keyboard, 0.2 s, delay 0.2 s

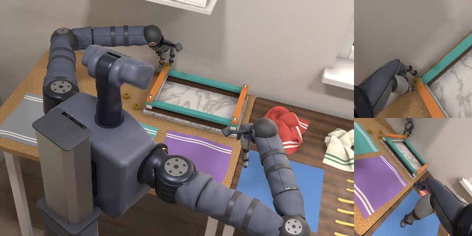R 309 1213 1144, 0 100 0, -4 0 100, 96, tips 15 -12 123, 21 106 124, 4 106 125, -13 107 122, -28 104 102. L 56 1276 1652, 0 100 1, -44 1 -90, 2, tips 1 -35 125, 29 -62 127, 7 -44 70, -10 -40 63, -21 -40 57. Base. Camera 2144, 5 69 72, 100 -8 0

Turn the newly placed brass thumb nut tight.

L> z13 thumb 11 5 0 index -10 -6 0
